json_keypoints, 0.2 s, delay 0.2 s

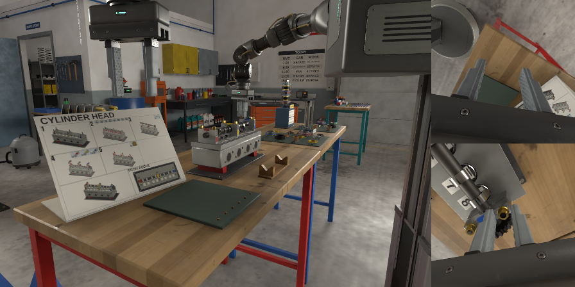R 459 -683 193, 0 0 -100, 83 -56 0, 22. L 447 280 335, 0 1 -100, 100 5 0, 48. Base. Camera 196 679 343, 27 -94 -21, -96 -28 0
{"right": {"points": [458.8, -682.7, 312.8, 441.6, -670.8, 192.7, 476.7, -694.5, 192.8]}, "left": {"points": [447.4, 279.6, 455.2, 481.1, 282.0, 335.2, 413.6, 278.5, 335.2]}, "base": [0.0, 0.0, 0.000]}

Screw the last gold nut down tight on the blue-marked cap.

{"right": {"points": [458.8, -682.9, 312.5, 451.3, -676.8, 192.5, 467.1, -689.0, 192.5]}, "left": {"points": [447.4, 279.9, 455.2, 481.1, 282.3, 335.2, 413.6, 278.8, 335.2]}}
